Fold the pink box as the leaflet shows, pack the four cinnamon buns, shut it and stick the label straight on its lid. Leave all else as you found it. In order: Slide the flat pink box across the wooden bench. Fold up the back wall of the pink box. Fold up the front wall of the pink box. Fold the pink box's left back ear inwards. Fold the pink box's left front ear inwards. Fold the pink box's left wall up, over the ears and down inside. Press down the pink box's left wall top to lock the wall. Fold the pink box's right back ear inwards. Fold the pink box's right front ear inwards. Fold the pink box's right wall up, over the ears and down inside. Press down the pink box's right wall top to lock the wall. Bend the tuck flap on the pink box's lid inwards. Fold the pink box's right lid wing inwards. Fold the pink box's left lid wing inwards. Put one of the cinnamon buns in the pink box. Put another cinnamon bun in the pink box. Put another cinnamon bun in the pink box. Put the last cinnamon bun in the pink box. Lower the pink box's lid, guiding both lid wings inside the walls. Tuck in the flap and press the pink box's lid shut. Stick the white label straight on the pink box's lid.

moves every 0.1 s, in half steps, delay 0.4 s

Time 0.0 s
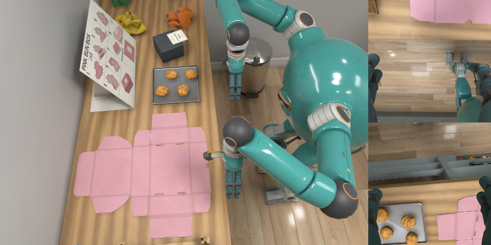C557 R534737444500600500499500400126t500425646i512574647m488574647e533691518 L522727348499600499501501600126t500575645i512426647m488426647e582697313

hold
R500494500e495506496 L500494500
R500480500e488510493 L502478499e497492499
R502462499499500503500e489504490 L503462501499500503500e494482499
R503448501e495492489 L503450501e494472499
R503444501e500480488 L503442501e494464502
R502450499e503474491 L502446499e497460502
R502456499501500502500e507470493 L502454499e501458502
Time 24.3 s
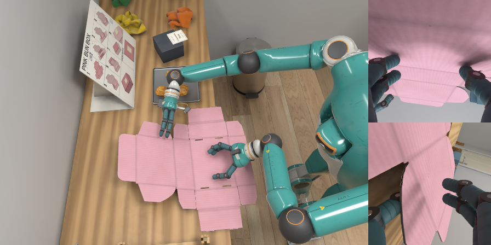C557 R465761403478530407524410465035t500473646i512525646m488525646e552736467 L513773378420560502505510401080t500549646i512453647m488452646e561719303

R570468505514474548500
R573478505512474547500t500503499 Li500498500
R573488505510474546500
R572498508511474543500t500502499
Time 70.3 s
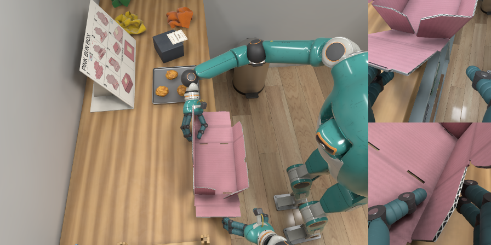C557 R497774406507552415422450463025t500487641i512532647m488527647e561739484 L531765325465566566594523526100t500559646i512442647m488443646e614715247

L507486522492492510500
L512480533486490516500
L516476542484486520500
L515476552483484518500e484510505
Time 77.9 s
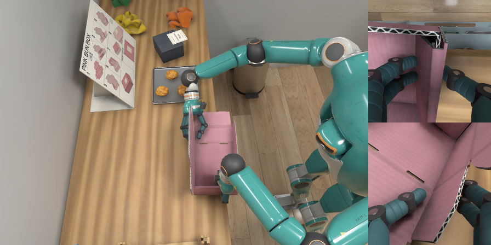C557 R496774406507552415421451463025t500487641i512531647m488527647e561739484 L518772351492599507497507400025t500519644i512477646m488477646e567714286

Lt500493498i500512497m500510498
Lt500492497m500510497
Lt500490497i500512496m500511497
Lt500489496i500513496
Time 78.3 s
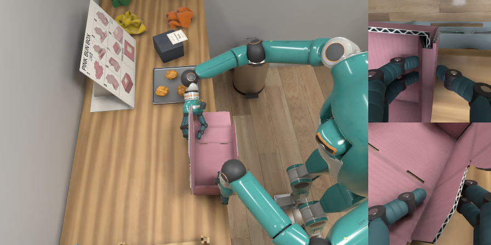C557 R496774406507552415421451463025t500487641i512531647m488527647e561739484 L518771350492599514496514401019t500516643i512479646m488479646e569715283

Lt500488495i500514495m500512496
L498500497504500500500t500487495i500515495m500513496
L498500497509500499500i500515495
L498498497512500500500t500486494i500516494m500514495
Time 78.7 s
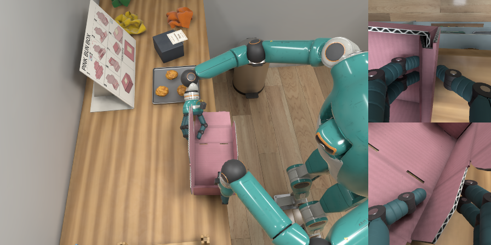C557 R496774406507552415421451463025t500487641i512531647m488527647e561739484 L518770350492599514496514401018t500515644i512480647m488481646e569715282

L496498498512500500500t500485494i500516494m500514495
L496500498509500499500t500485493i500516494m500514495
L497500499506500498500t500485493i500516494m500515495
Lt500484493i500515494m500514495
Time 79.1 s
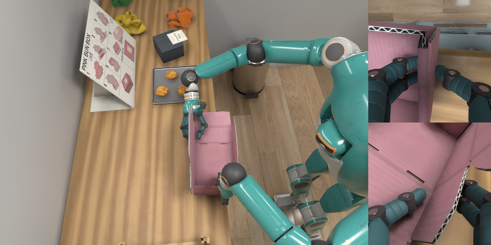C557 R496774406507552415421451463025t500487641i512531647m488527647e561739484 L518770350492598517496517402015t500514644i512482646m488482646e570716281

Lt500484493i500514495m500513495
Lt500483492i500513495m500512495
Lt500482491i500514494m500514494
Lt500481490i500515493m500515494
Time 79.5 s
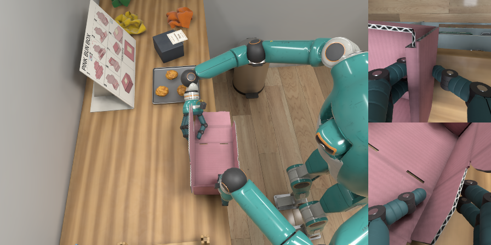C557 R496774406507552415421451463025t500487641i512531647m488527647e561739484 L518770349492597524496524403004t500510642i512489645m488488645e572717279

hold
R500524500t500488505i500498500m500501500 Lt500480490i500517493m500516493
R498520501t500482505i500502500m500506500 Lt500484492i500513494m500513494
R494512502t500474505i500508500m500512500 Lt500488495i500510496m500510496
R491504501502498499500t500472504i500510500m500513500 L498500504498500501500t500490496i500508497m500508497
R491496504t500470503 L498500504t500491496i500507497m500506497
R493490504502498496500t500470502 L498500504497502499500t500492497i500506498m500506498
R493490507501502494500t500475502i500500499m500501500 Lt500493498m500506498
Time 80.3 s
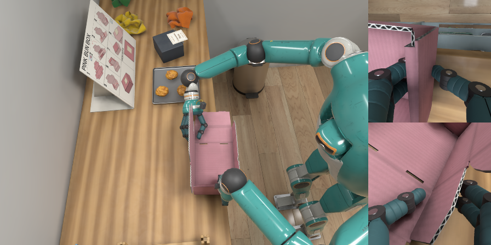C557 R496773406507552415421451463029t500485642i512532647m488530647e561738484 L518770349493597524496524403004t500510643i512489645m488489645e572717279

R493490512503506493500t500471499i500508500m500508500 L500502500497500499500t500494498i500505498m500506498
R495492518503512491500t500476498
R498496523503516486500t500482497 L500502500498500501500
R500498529504520483500 L500502500497500499500t500495498
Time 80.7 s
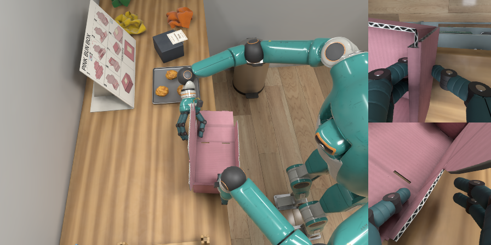C557 R494770407509552415420453463062t500461645i512540647m488540647e559737482 L518770350492597522495522403005t500510643i512489646m488487646e571717279

R499498532504524481500t500502501 L500500500497500499500t500494498i500506498m500507498
R499498532504526481500t500513503 L500502500497500499500
R499498532504524481500t500515503
R500496533505524482500t500511501 L500502500497498499500t500493497
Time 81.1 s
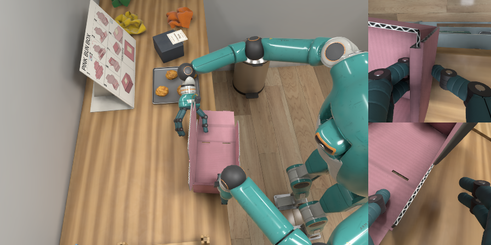C557 R493768411505553416413461470095t500436643i512548647m488547647e560735485 L518770350492597521495520402005t500510644i512488646m488487646e571716280

R502494537506526484500
R508490545506524487500e528472544 L501502502498500501500
R512484552507524493500t500501500e534464549 L500502500497500499500
R518482553509520499500t500505500i500493500m500492500e542464549 L500502500497500499500
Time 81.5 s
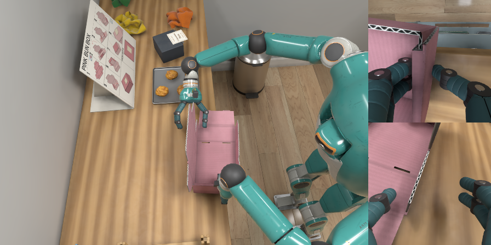C557 R492767418497556417404474486084t500447646i512548647m488548647e564733491 L518770350492598519495519402005t500510644i512489646m488487646e570716281

R522478545509510506500t500510500i500489500m500488500e540466543 L500500500497500499500
R530480528510496515500t500510500i500489500m500488500 L500504500497500499500
R539478506511480524500t500508500i500488500m500488500 L498502501498500501500
R544476491512468530500t500511500i500489500m500490500 L498500501498500501500
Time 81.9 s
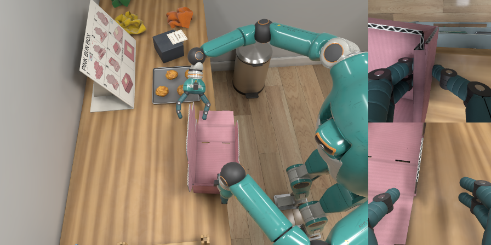C557 R494764428487561422402482503080t500451645i512548647m488548647e570727500 L518770350492598517496517401005t500510644i512489646m488487646e570716281

R550478482513460535500t500510500i500495500m500495500 L500500500497500499500
R551480476514458536500t500505500i500495500m500496500 L500502500497500499500
R552478474514456536500i500498500m500499500
R548478471514456536500t500504499i500495499m500495499 L501502502497500499500
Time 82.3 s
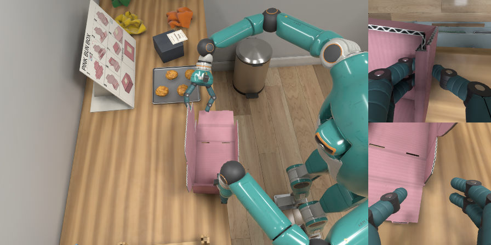C557 R501759432483564425405469495055t500462645i512534647m488533647e578720508 L518770350492598515496515401005t500510644i512489646m488487646e569715282

R538480463511460536500t500507500i500493500m500493500 L501500502496500500500
R525484450506464534500t500512500i500487500m500488500 L500500500
R510486431500468533500t500511500i500488500m500489500e474514481
R493486416496474534500t500511500i500493500m500489500 L499502498497500499500
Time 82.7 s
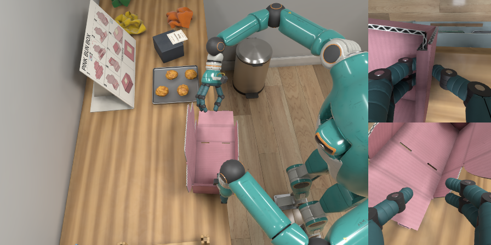C557 R512755427488568428424447463043t500469645i512529647m488529647e581717511 L518770350492599514496513401005t500510644i512489646m488488646e569715283

R482488407493478533500t500505500i500494500m500495500
R477490403489478531500t500504500m500496500 L500500500497500499500
R476492401489480531500t500503499i500496499m500498499
R475492399490482528500t500502500i500499499m500499500 L498500501498500501500
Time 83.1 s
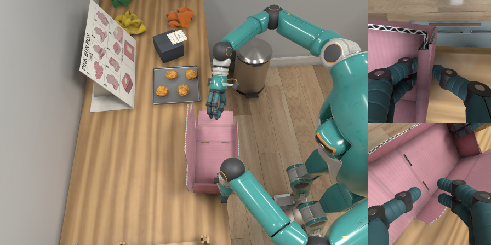C557 R516751415488568427452432444019t500481645i512517647m488517647e579718510 L518770350492599512496511401005t500510644i512489646m488488646e568715283

R473496399493486522500t500502499i500497499m500498499 L498502501497500502500
R473498399495490515500t500500501i500500501m500500501 L500502500496500500500
R473502399497496509500t500502499i500498499m500498499e449510421
R473504403t500500501i500501500m500500501
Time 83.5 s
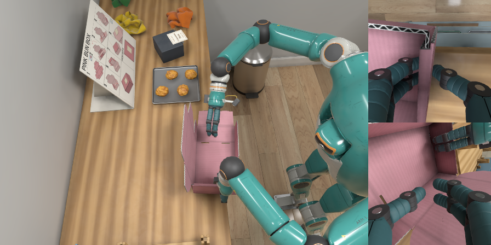C557 R512748393485559421479420444009t500486645i512512647m488512646e568727499 L518770350492599510496510401005t500510644i512489646m488488646e568714284

R476506408 L501500502497500499500
R482508417
R487508428 L498500501497500499500
R490510440
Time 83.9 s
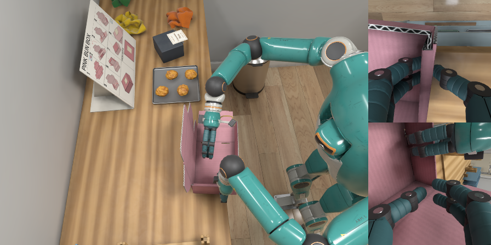C557 R506748371485555418491416446006t500488645i512511646m488511646e557732482 L517770350491599508496507400005t500511644i512489646m488488646e567714285

R493514457 L500500500498500501500
R497522473 L501500502496500500500
R498526489
R498528501 Lt500492497i500504499
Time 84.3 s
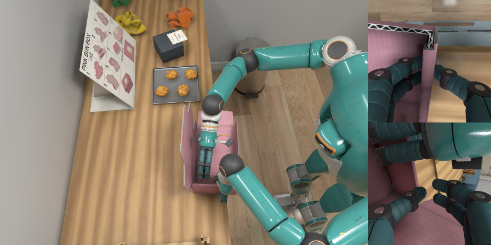C557 R502750354485555418490416446008t500487646i512512646m488512647e550733466 L517770350492599506496505400005t500511644i512489646m488488646e567714286

R500528504 L499500498498500501500
R500532504t500497501 L499500498497500499500
R500538504t500493502 L500500500497500499500
R499540506t500488504 L498500501497500499500t500491496i500506498m500507497
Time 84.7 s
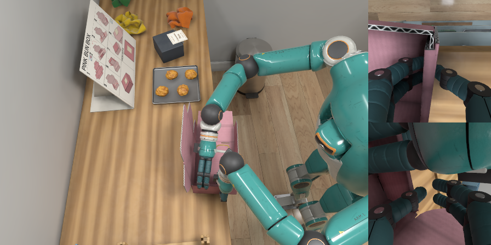C557 R501754349484554418490416446006t500489645i512512646m488512647e549735460 L517770350492600504495504400005t500511644i512489646m488488646e566713287

R499538506t500483506
R498536504t500479508 L498498501498500501500
Rt500474511
Rt500470512 L498496501498500501500
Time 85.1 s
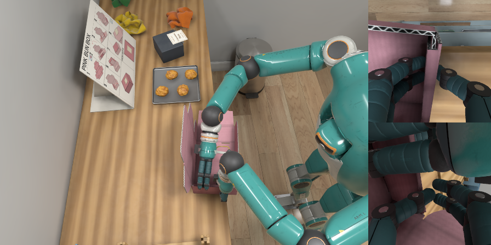C557 R502758350484554417491416447000t500500639i512512646m488512647e550737461 L518771350492600502495502400006t500511645i512488646m488488646e566713287

Rt500467513
Rt500464513
Rt500461513
Rt500459512
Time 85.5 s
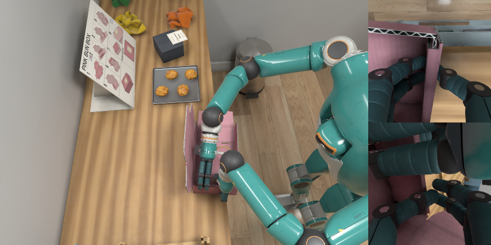C557 R502759350484553417491415448000t500503636i512512646m488512647e551738461 L518771350491600501496500400005t500511645i512489647m488488646e566713288

Rt500458511
Rt500456511 L497502499
Rt500454510
Rt500454510
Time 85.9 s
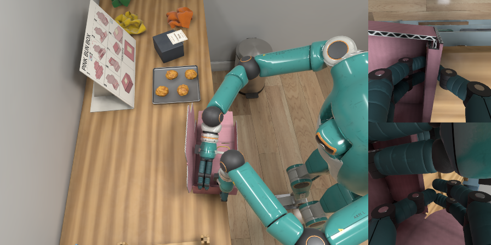C557 R502758350484553417491415448000t500500639i512512646m488512647e551738461 L518771350491600500496500400005t500511645i512489647m488488646e566713288

hold
Rt500455509 L497502499
hold
hold
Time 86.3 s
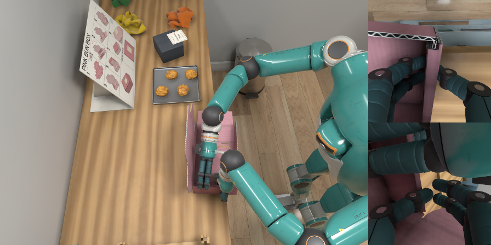C557 R502757350483552417492415448000t500496641i512512646m488512647e550738461 L518771350491600500496500400005t500511645i512489647m488488646e566713288

hold
R497538507 L497498499t500492497i500504499m500505499
R497528507 L497496499t500497499i500502500m500502500
R498514508 Lt500501500i500499500m500499500
R498500511 L496496500t500502500i500498500m500498500
R500490514 L494494499t500503500i500497499m500497499
R503484519t500470503 L497490499t500504499i500496499m500496499
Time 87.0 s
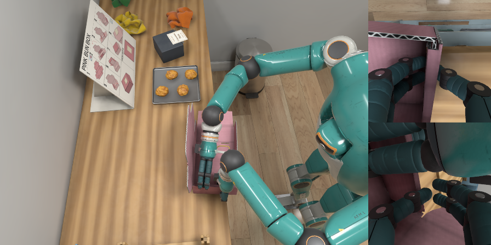C557 R502756350483553417492415448001t500494642i512512646m488512647e550738461 L518771350491600500495500400005t500510645i512488647m488488646e566713288

R511486543t500478502 L499476498t500509500i500492500m500493500
R517480567t500507500 L498458501t500509500
R524480592t500525498 L499444503
R527486601t500510496i500518501m500518500 L500442504t500504501i500496500m500496501
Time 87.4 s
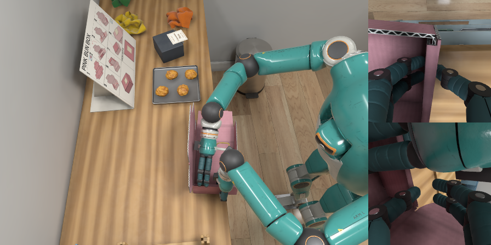C557 R501752351484554417491416447019t500476648i512512646m488512647e549735462 L517770350491600500495500400010t500513645i512486647m488485646e565713288

R526492602501504494500t500487495i500530501m500528500e543480589 L500446512t500511501i500489500m500489501
R523496595504510488500t500477497i500532500m500531500 L500456522500500500500t500516500i500484500m500483500
R519500588505518478500i500522499m500523499 L499472539500500504500t500514500
R516504580507526470500 L498490552501500509500
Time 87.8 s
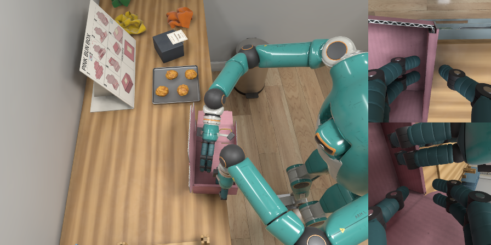C557 R504749361484555418490416446033t500462650i512512646m488512647e553733474 L517763350491600501495500400025t500521645i512479647m488480646e565709288

R513508575508532464500 L497504554499500510500
R511510572510534460500 L498512552499500510500m500499500
R511512572510536460500 L498524542501500509500
R510510570510536460500 L499538527
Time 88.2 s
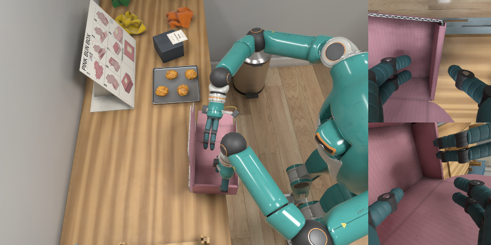C557 R510747385482558420479419446073t500453646i512543647m488542648e562728492 L517752355489599501496500400054t500536646i512465647m488465647e563704292

R510512570512536459500 L501550513e500520507
R508512571512536459500 L502554503
R507516574515530464500 L503554501
R506526575518522469500 L503556501500500500500
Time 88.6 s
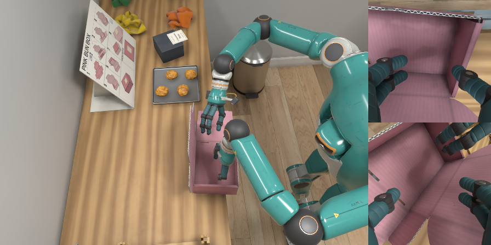C557 R512748402481568429445433451080t500451646i512547647m488548647e569721501 L516753366482598501496500400060t500539646i512463647m488462647e560705299

R498534578524512475500 L503544501
R493540578527502480500 L502532499
R494536564526494488500 L500520500
R496528545519492492500 L500516500
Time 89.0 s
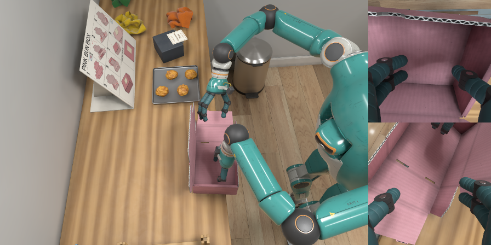C557 R514751418485579440417457464080t500451646i512548647m488548647e574714507 L517764368482598501495500400060t500539646i512463647m488462647e560710300

R498516523
R498506508504498500500
hold
hold
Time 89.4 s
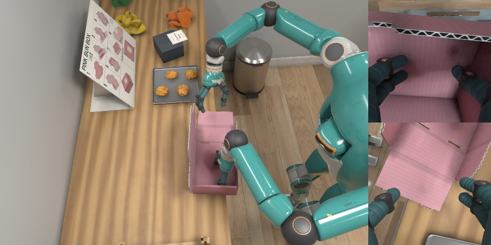C557 R514759434495590456411476461080t500451646i512548647m488548647e574712507 L517771368481598501496500400060t500539646i512463647m488462647e561714300

hold
hold
L502500499
hold
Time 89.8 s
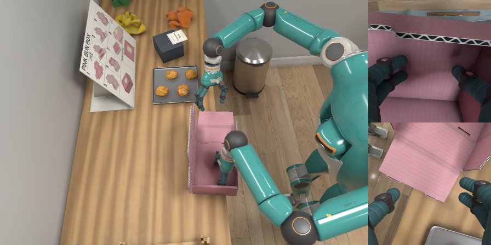C557 R513761437498592460412480458080t500451646i512548647m488548647e573712507 L517772368481598501495500400060t500539646i512463647m488462647e561715300

L502500499
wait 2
L500502500
L500506500
L500512500
L500514500
L500516500i500499500
hold
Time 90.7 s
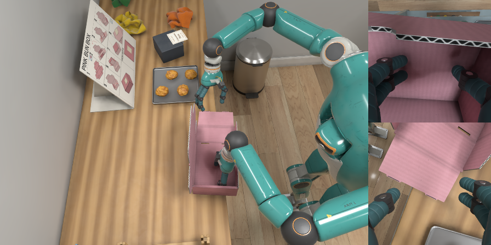C557 R513761437498592460412480458080t500451646i512548647m488548647e573712507 L517772367481598501496500400060t500539646i512463647m488462647e561715299

Li500498501
L501514497i500497502
hold
R494502499 Li500496502
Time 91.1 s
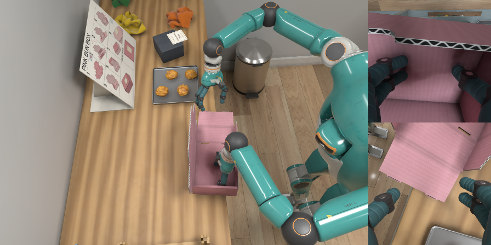C557 R514761437498592460412480458080t500451646i512548647m488548647e573712507 L517774368481598502495501400059t500539646i512464645m488462647e561715299

R476508496500502500500 L501518497
R456514491497506499500 L501522497
R440520474497506499500e459520462 L501526497496498500500i500495503
R441526457499506498500 L501528497
R465524442500504500500 L501530497i500494503
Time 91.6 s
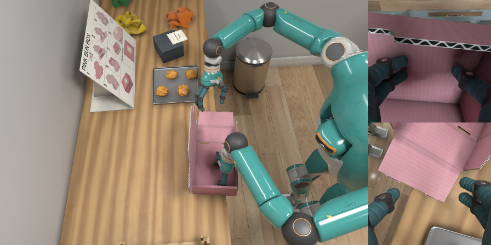C557 R513762437498592460412480458080t500451646i512548647m488548647e573712506 L517774368481598503495502400059t500539646i512464645m488462647e561716299

R497518440 Li500493503
R534508457
R562504474 Li500492504
R566500466 Li500491504
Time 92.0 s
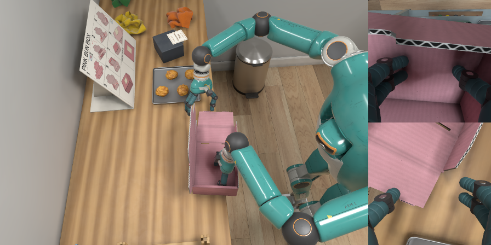C557 R502766430497591459410480462080t500451646i512548647m488548647e565717499 L517774368481598503496502400059t500540645i512464645m488462647e561716299

R557498449 Lt500499500
R532498432 Li500490504
R507498422i500498500 Li500489504
R483496418i500498500 Li500488504
